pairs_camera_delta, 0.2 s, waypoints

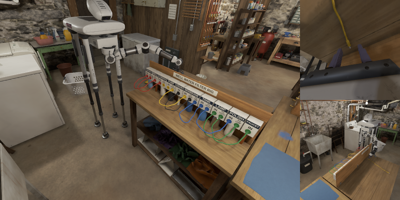R 209 -174 1427, -30 84 45, 42 54 -73, 47. Base. Camera 1625, 4 -81 -59

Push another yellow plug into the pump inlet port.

position x=-15 y=+25 z=+19 rotation rx=+0.0 ry=-1.5 rz=-0.5 grip=-23 | base forward=+0 left=+0 turn_left=+0.0
